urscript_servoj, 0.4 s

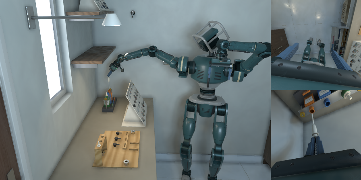R joints 47 121 -87 56 -67 41 -157, 41 -910 1091, 4 -60 -80, 100 8 -1, 5. L joints 134 22 -103 88 -50 97 -116, 411 68 1261, 0 0 -100, 0 -100 0, 110. Torso joints 446. Base. Camera 1932 30 1683, -89 -32 -34, -33 94 -1
servoj([0.8206, 2.1152, -1.5151, 0.9715, -1.1657, 0.7112, -2.7315]) # right
rq_move(243) # right
servoj([2.3314, 0.3847, -1.7906, 1.5363, -0.8772, 1.6863, -2.0262]) # left
rq_move(0) # left
set_torso([0.446])
set_base([0.000, 0.000, 0.0000])

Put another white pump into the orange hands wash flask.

servoj([0.8281, 2.0969, -1.5661, 0.9863, -1.1724, 0.6631, -2.6991]) # right
rq_move(255) # right
